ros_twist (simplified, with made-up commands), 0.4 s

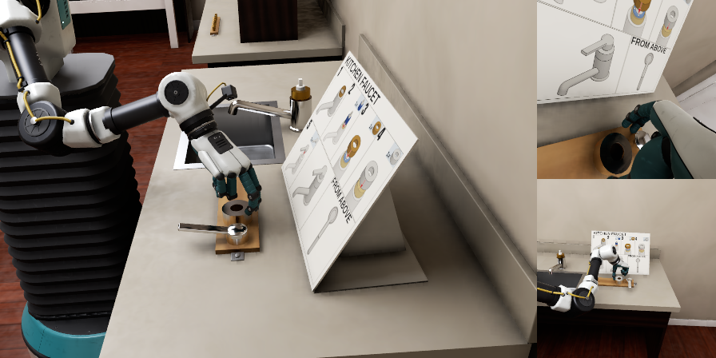R 495 -580 57, 0 0 -100, 69 -72 0, 69, tips 15 5 124, 24 88 126, 7 88 125, -10 40 66, -21 39 60. Base. Camera 525 -1461 608, 3 86 -50, 100 -7 -4

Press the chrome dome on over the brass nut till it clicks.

twist: {linear: {x: 0.000, y: -0.002, z: -0.053}, angular: {x: 0.00, y: 0.00, z: 0.00}}
gripper: {position: 0.069}
thumb: {thumb_x: 0.000, thumb_y: 0.000, thumb_z: 0.000}
index: {index_x: 0.000, index_y: 0.000, index_z: 0.000}
middle: {middle_x: 0.000, middle_y: 0.000, middle_z: 0.000}
ring: {ring_x: 0.000, ring_y: 0.000, ring_z: 0.000}
little: {little_x: 0.000, little_y: 0.000, little_z: 0.000}
cmd_vel: {linear: {x: 0.000, y: 0.000}, angular: {z: 0.000}}
